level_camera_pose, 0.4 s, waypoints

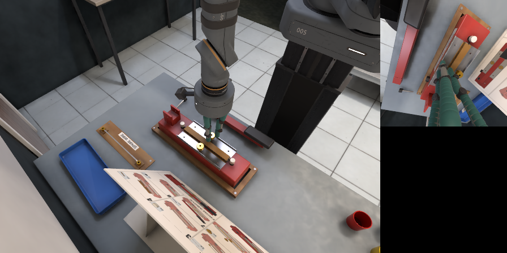R 50 578 397, 1 100 0, 46 -1 -89, 21. Base. Camera 665, -2 80 59, 100 3 0
R513645349501600500546499411021 B500500500

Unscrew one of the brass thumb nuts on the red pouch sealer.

R513645349501600499599499487012
